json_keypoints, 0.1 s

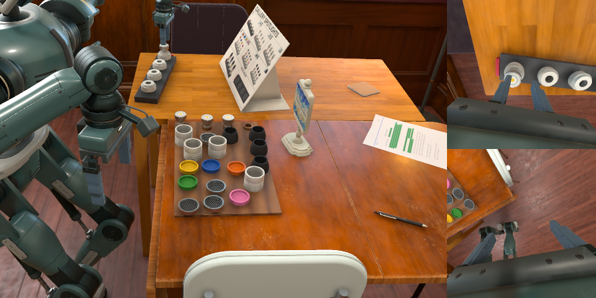R 399 -330 319, 1 0 -100, 0 -100 0, 110. L 144 775 119, 0 1 -100, 1 -100 -1, 40. Base. Camera 693 -911 838, -13 80 -58, 98 20 5
{"right": {"points": [398.1, -330.4, 439.4, 399.4, -265.4, 319.4, 399.3, -395.4, 319.5]}, "left": {"points": [144.3, 773.1, 239.1, 144.4, 744.7, 118.6, 144.1, 804.8, 119.5]}, "base": [0.0, 0.0, 0.000]}

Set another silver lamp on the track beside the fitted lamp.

{"right": {"points": [398.3, -330.5, 439.1, 399.5, -265.5, 319.1, 399.5, -395.5, 319.1]}, "left": {"points": [177.3, 734.1, 242.2, 178.2, 699.2, 121.7, 176.5, 772.3, 122.7]}, "base": [-0.1, 0.0, 0.000]}
